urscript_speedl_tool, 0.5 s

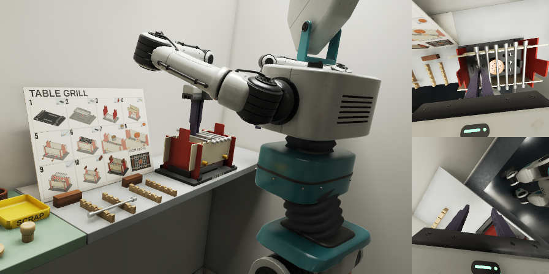R 245 214 1348, 0 100 1, -7 1 -100, 66. L -15 235 1144, 0 100 0, 55 0 84, 7. Base. Camera 397, 2 21 98, 99 -12 0

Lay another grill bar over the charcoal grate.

speedl(in_tool([0.000, 0.000, 0.000, 0.00, 0.00, 0.00]), a=5) # right
rq_move(124) # right
speedl(in_tool([-0.003, -0.001, 0.025, 0.01, 0.02, 0.02]), a=5) # left
rq_move(255) # left
set_base([0.000, 0.000, 0.000])
